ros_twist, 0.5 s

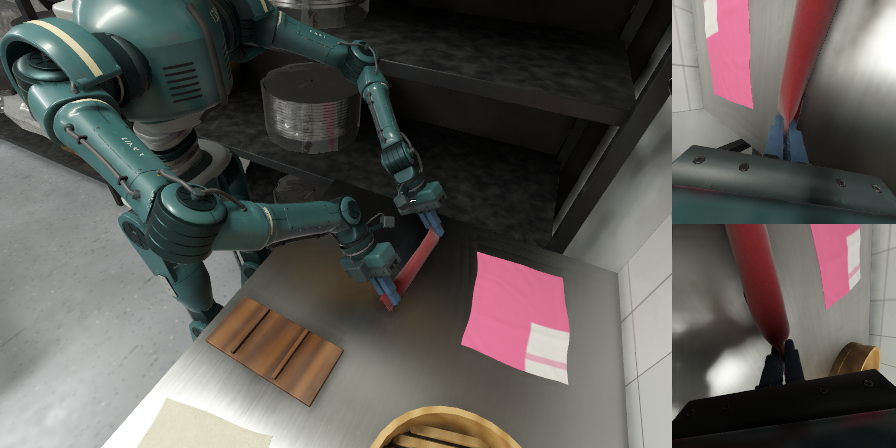R 584 -96 895, 64 -11 -76, 75 -13 65, 5. L 623 142 893, 63 -10 -77, -76 14 -64, 4. Base. Camera 646 -554 1522, -28 67 -69, 91 41 3

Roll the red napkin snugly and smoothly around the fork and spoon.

right_twist: {linear: {x: -0.051, y: 0.010, z: -0.025}, angular: {x: 0.08, y: 0.42, z: 0.00}}
right_gripper: {position: 0.000}
left_twist: {linear: {x: -0.052, y: 0.009, z: -0.025}, angular: {x: 0.08, y: 0.42, z: 0.01}}
left_gripper: {position: 0.000}
cmd_vel: {linear: {x: 0.000, y: 0.000}, angular: {z: 0.000}}
